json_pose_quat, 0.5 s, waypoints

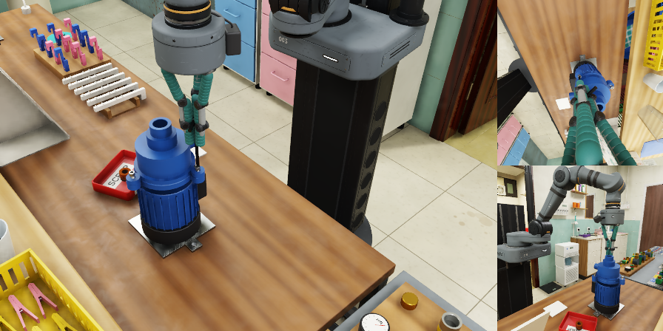R 592 136 228, 1 0 -100, 90 43 1, 4. Base. Camera 1048 639 732, -58 -50 -64, -66 75 1
{"arm": {"position": [0.592, 0.136, 0.228], "rotation": [0.001, 0.535, 0.845, 0.003], "gripper": 0.004}, "base": [0.000, 0.000, 0.000]}

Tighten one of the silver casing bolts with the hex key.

{"arm": {"position": [0.593, 0.136, 0.222], "rotation": [0.001, 0.499, 0.866, 0.004], "gripper": 0.000}}
